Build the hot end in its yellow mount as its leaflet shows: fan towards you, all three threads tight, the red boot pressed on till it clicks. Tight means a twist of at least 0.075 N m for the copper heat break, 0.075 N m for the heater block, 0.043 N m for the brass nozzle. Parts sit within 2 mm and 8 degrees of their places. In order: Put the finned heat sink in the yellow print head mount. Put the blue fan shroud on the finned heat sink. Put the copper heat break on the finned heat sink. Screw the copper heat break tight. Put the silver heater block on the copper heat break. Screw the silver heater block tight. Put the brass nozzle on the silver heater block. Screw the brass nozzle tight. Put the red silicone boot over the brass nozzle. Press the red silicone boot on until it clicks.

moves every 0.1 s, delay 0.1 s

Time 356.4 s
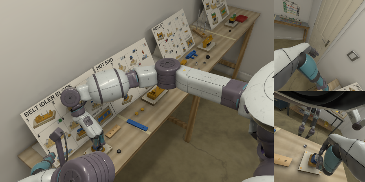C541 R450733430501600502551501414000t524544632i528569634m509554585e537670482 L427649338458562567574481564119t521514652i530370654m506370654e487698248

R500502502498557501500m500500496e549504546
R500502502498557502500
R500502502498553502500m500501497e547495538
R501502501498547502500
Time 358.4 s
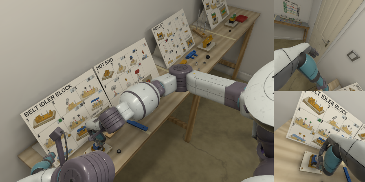C541 R451733431500600498445501584000t523544632i528570635m509556579e549687489 L427650338458562566574481565119t521514652i530370654m506370654e487698248

hold
Rt500496500i499503500
Rt501496500i499506500m500499504
Rm500499508
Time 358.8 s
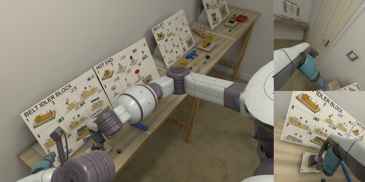C541 R452732431500600500448500585004t523540632i527573635m509555580e548687488 L427649339458562566574481564119t521514652i530370654m506370654e487698248

R499500500t501499501m500498509
Ri500502501m500500508
R500500500500497500500t501502501i500499501m499500506
R500500500500479500500e515492516
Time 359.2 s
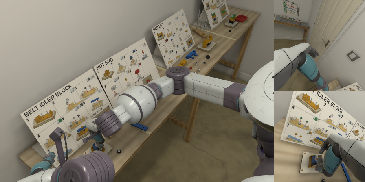C541 R451732431500600500447500585005t524540633i527577635m509554591e548687488 L427649339458562566574481564119t521514652i530370654m506370654e487698248

R499499501500459500500i500499500
R499498502499447500500e540485536
R500500501498445500500
R500500501498447501500e537488527
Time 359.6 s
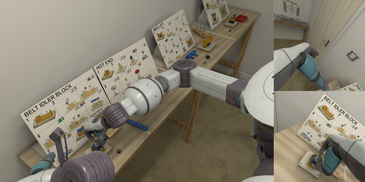C541 R451732431501600501407501536003t524541634i527576636m508554592e560682500 L427649339458562567574481564119t521514652i530370654m506370654e487698248

R499500500498450501500e528484521
R499499500498454501500e520481516
R499501500498459500500
R499500500497463500500
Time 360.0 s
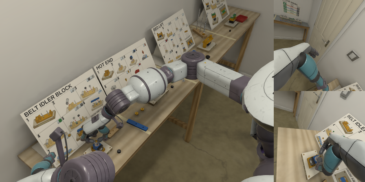C541 R451732431500600502404501473003t524541634i527576636m508554592e568675506 L427649338458562567574481564119t521514652i530370654m506370654e487698248

R499502501497474500500
R499504501498487501500i500499500
Rt500504500i501496500e500500500
R501503499i501495500
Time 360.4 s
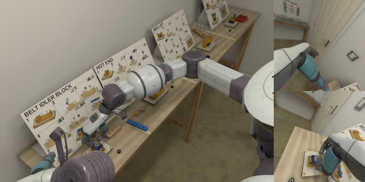C541 R450733431499600500413500451002t524542633i527575636m508554592e568675506 L427649339458562566574481564119t521514652i530370654m506370654e487698248

Rt500504500i500499500
Rt500500499i500498498
Rt501506497i501492496m500500498
Rt502511494i503486492m501500496
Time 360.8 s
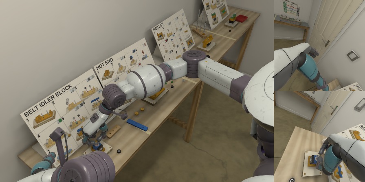C541 R451733431499600500413500451000t524544632i527573635m508554592e569675506 L427649339458562566574481564119t521514652i530370654m506370654e487698248

Rt502515493i503484491
Rm500500496
R500501501500510499500m500500496
R500502501500523499500i503484491m500500496
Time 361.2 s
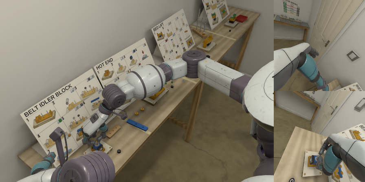C541 R450733431500600500411500454000t523544632i527573636m509554586e569675506 L427649338458562566574481564119t521514652i530370654m506370654e487698248

R501502500500532500500t503515493m500500496
R501502501501535500500
R501502501501536500500m500500496e491506494
R501502502501536500500t506515493
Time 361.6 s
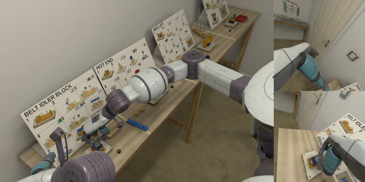C541 R451733431500600499400500498000t520544632i527573636m509554582e567677505 L427649338458562566574481564119t521514652i530370654m506370654e487698248

R501502502501536500500m500501497
R501502502501536500500t508515493e479507485
R501503502501537500500m500501499
R501503502501536499500t507515492
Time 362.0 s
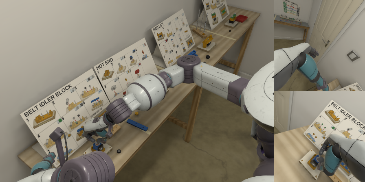C541 R451733431499600499411500545000t521547631i528567633m509555579e560680500 L427649338458562566574481564119t521514652i530370654m506370654e487698248

R501502501502526499500t505513494i502489494e479505484
R500502500502513499500i502491497
R500502501t504512495
Rt504513494i501490495
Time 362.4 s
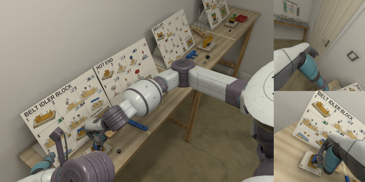C541 R451733431500600500424500565000t523550631i532562632m509555579e554681495 L427649338458562566574481564119t521514652i530370654m506370654e487698248

Rt503513494
Ri499491495
R499501501500500500500i501489494
Rt505513494i502490494
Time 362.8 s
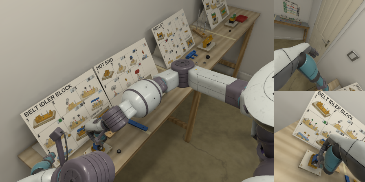C541 R451733431500600500424500565000t521550631i528563633m509555579e554681495 L427649338458562566574481564119t521514652i530370654m506370654e487698248

Rt504506497i501497497m500500502
Rt503495501i499508501m500498509
Rt502489502i498513502m500499509
Rt502490503i498512503m500500508
Rt501491502i498509502m500501507
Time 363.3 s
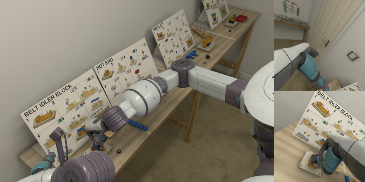C541 R451733431500600500424500565000t524544632i527572634m509554587e554681495 L427649339458562566574481564119t521514652i530370654m506370654e487698248

Rt501494502i499506502
Rt500495501i500502500
Ri500499500
R500499500
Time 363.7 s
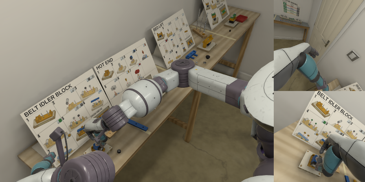C541 R451733431500600500424500565008t525539633i526579636m509555593e554681495 L427649339458562566574481564119t521514652i530370654m506370654e487698248

R500497500500493500500t499501501i500498500
R500497500500473500500t499502500i500498499m500500499e520492516
R499498501500455500500t500506498i501496498m500500497
R500498502499449500500t500502500i500499500m499500500e533484525
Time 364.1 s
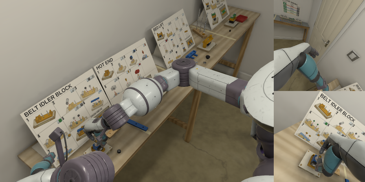C541 R451732431501600501411500546006t524539633i526576635m509555593e560679500 L427649338458562567574481564119t521514652i530370654m506370654e487698248

R500499501498450500500t500501500i500499500m500500501e527480521
R499499500498455501500t500498501i500501501
R498500500498460501500t500499500
R499500499498463500500t500501500e505494504
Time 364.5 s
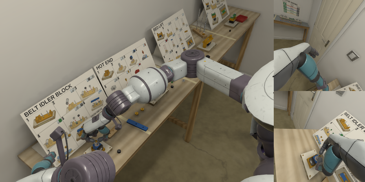C541 R451732431501600501402501482005t524540633i527575635m509555593e568673506 L427649339458562566574481564119t521514652i530370654m506370654e487698248

R498500501498471500500t500501500
R499503500498484501500
R500505500t500503500i500497500
Rt500505500i500495500
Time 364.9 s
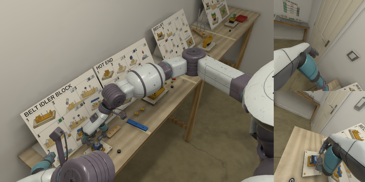C541 R450733431500600500413500451004t524541633i527576635m509555593e568672506 L427649339458562566574481564119t521514652i530370654m506370654e487698248

R500503500i500498500
Rt500498500
Rt501504498i501494497m500500498
Rt502510495i503488493m500499496
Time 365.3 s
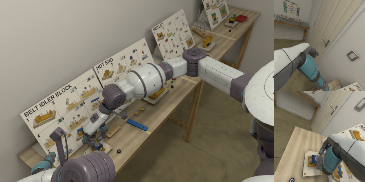C541 R451733431500600500413499451000t524543632i527574636m509555593e568673506 L427649338458562566574481564119t521514652i530370654m506370654e487698248

Rt502515493i503484491
R500502500m500500496
R500502500500507499500m500500496
R500502501500520499500m500500496
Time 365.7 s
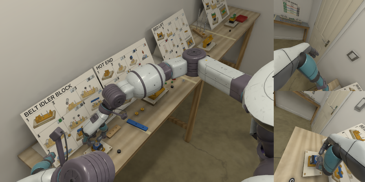C541 R450733431500600500413499451000t524544632i527573635m509554588e568673506 L427649338458562566574481564119t521514652i530370654m506370654e487698248

R501502501501531500500m500500496e499500500
R501502501501535500500m500500496
R501502501501536500500
R501503501501536500500t506514493m500500497e487507491
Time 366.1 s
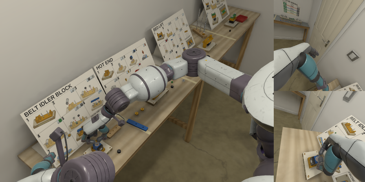C541 R451733431500600499401500489000t520544632i527573635m509554582e567674505 L427649338458562566574481564119t521514652i530370654m506370654e487698248

R501503502501537500500
R501503502501537500500m500501498
R501503502501536500500e477507483
R501503501501536500500
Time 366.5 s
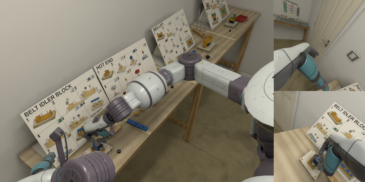C541 R451733431500600499407500538000t519544632i527572635m509555580e560677500 L427649338458562566574481564119t521514652i530370654m506370654e487698248

R501502502502529500500t506514494i503487493m500501499
R500502501502516499500i502492497
Rt503512495i501492497
Ri499492497
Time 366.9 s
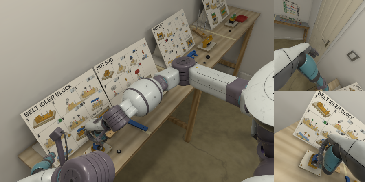C541 R452734431500600499424500565000t524550630i531563631m509556579e554679496 L427649338458562566574481564119t521514652i530370654m506370654e487698248

Rt500495503i496504504m500498514
Rt501497503
Rt502504499i499498500m500500508
Rt503511495i501491495m500501497
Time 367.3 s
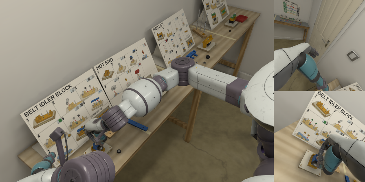C541 R451733431500600500424500565000t523548631i528565633m509554591e554679496 L427649338458562566574481564119t521514652i530370654m506370654e487698248

Rt504513494i502490494m500499496
Rt503507497i501496497m500499499
Rt502497500i499507501m500500503
Rt502490502i498514502
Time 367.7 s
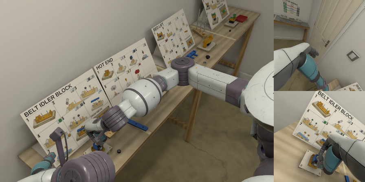C541 R451733431500600500424500565000t523549631i528563633m509553588e554679496 L427649338458562566574481564119t521514652i530370654m506370654e487698248

R500502501i498515503m500500503
Rt501491503i498513503m500500503
Rt500493503i499508503
Rt499494503i499501501
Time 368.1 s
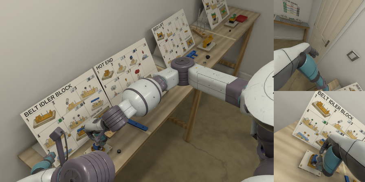C541 R451733431500600500424500565006t525540632i526580635m509554592e554679496 L427649339458562566574481564119t521514652i530370654m506370654e487698248

Rt499493502i500499500
R500500501t499490503i500502499
R500498501t499491501
Rt500497500i500502500
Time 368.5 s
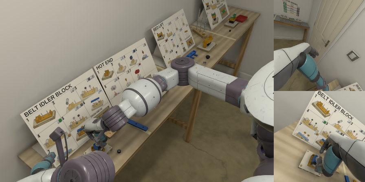C541 R451733431501600500424500565016t524532635i526582635m509554593e554679496 L427649339458562566574481564119t521514652i530370654m506370654e487698248

Rt500503499
Rt500504499
R500500499
hold
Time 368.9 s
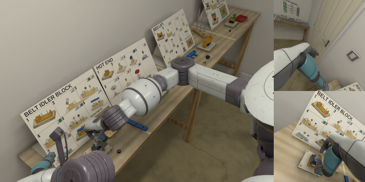C541 R451733431500600500424500565015t524533633i526583636m509554593e554678496 L427649339458562566574481564119t521514652i530370654m506370654e487698248

hold
hold
R500499500499477500500i500498500e517492515
R499498500499456500500t500503500i500495500
R500498503500448501500t500504500i500495500e536486527
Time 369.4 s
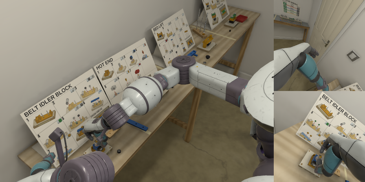C541 R451733431501600501409501541013t524534633i526581636m509554593e559676500 L427650338459562567574481564119t521514652i530370654m506370654e487698248

R500498502499451501500i501495500e528481521
R499499501498455501500t500503500
R498500500498459500500e514488510
R498500500498462500500t500502500
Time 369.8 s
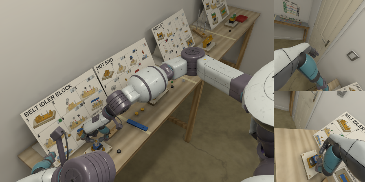C541 R451732431501600501402501479006t524538633i527576636m509554593e567670506 L427649339458562566574481564119t521514652i530370654m506370654e487698248

R498500501498468500500t500498500
R499504501498481500500t500501499i500497499m500500499
R500505500t500501500i500498500m499500500
R501504500499498500500t500505500i500495500
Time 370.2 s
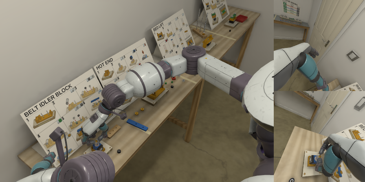C541 R450733431500600500413500451005t524539633i527574635m509554593e567670506 L427649339458562566574481564119t521514652i530370654m506370654e487698248

hold
R500504500500500500500t500504500i501495500
R500504500t500499500i501495500
hold
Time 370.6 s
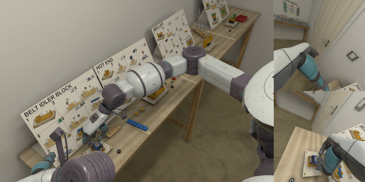C541 R450733431500600500413500451000t524541633i527570635m508554593e568670507 L427649338458562566574481564119t521514652i530370654m506370654e487698248

Rt500504498i500497498m500500499
Rt501512495i501493495m501500497
R501504501t502518492i502487492m501499496
Rt502514494m500500496
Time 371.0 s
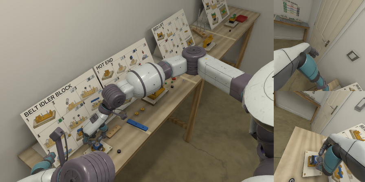C541 R450733431500600500413500451000t524544632i528568634m509554590e568670507 L427649338458562566574481564119t521514652i530370654m506370654e487698248

R501503501500504500500t502515494i503486493m500500496
R501503501500516500500m500500496e501497501
R501504501500528499500m500500496
R501504501501534499500i503486492m500500496
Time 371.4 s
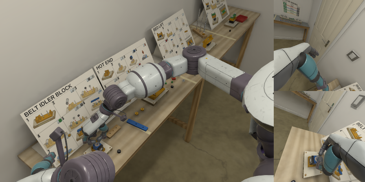C541 R450733431500600499405500468000t523544632i527568635m509554585e568669507 L427649339458562566574481564119t521514652i530370654m506370654e487698248

R501504500501536500500
R501504500501536500500t503514493m500500496e488507492
R502504501501536500500e485507490
R502504501501536500500e480507486
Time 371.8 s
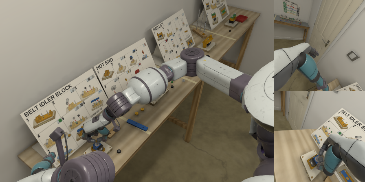C541 R451733431500600499401500516000t521544632i527569635m509554580e564672504 L427649338458562566574481564119t521514652i530370654m506370654e487698248

R502504500501536500500t506515493m500502499e477509483
R502504500501536499500e474508481
R502504500502532499500e475508481
R501504499502520499500e482505486
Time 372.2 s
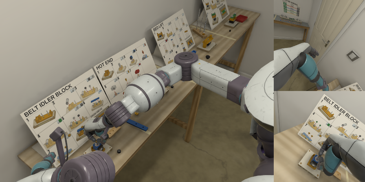C541 R451733432499600499420500560000t520544632i528568635m509556579e556675498 L427649339458562566574481564119t521514652i530370654m506370654e487698248

hold
hold
Rt507513494i502488493
Rt503506497i501494497
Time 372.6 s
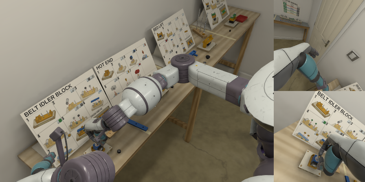C541 R451733431500600500424500565000t520544632i527568635m509556579e554675496 L427649339458562566574481564119t521514652i530370654m506370654e487698248

Rt500499500i501500500
Ri500501500
hold
Rt500498500i499502500
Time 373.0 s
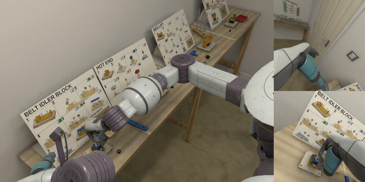C541 R451733431500600500424500565000t520544632i528569634m509556579e554675496 L427649338458562566574481564119t521514652i530370654m506370654e487698248

Rt500497501i500503501
Rt501493501i499508501m500499502
Rt503494501i499510502m500499507
Rt504495501i498510502m500500507
